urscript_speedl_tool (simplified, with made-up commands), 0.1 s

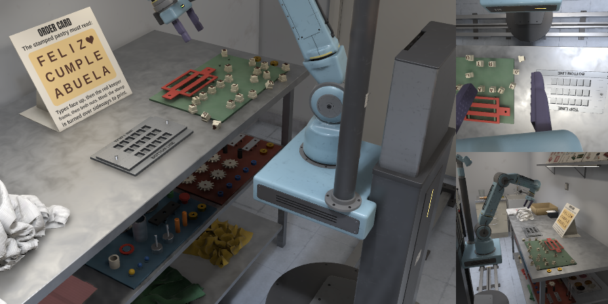R -114 583 1449, 51 83 -20, -35 0 -94, 72. Base. Camera 1739, -1 55 84, 100 1 0

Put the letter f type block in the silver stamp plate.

speedl(in_tool([-0.032, -0.028, 0.035, 0.00, -0.13, -0.27]), a=5)
rq_move(142)
set_base([0.000, 0.000, 0.00])
